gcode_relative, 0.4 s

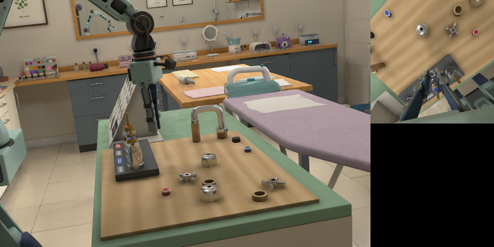R 479 60 139, 2 0 -100, -44 -90 0, 17. Base. Camera 365 -1171 436, 16 96 -24, 98 -19 -10

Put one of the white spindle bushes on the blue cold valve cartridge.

G91 G1 X-53.8 Y28.1 Z37.9 A0.0 B0.0 C0.0 S8.8
